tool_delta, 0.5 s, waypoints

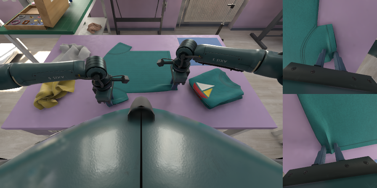R 163 475 362, 0 100 1, 0 -1 100, 26. L -144 475 269, 0 100 0, -1 0 -100, 27. Base. Head 0 57. Camera 1310, 0 84 54, 100 0 0

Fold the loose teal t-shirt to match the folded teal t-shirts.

R499499503501500500490 L500500503500500500489 B500500500
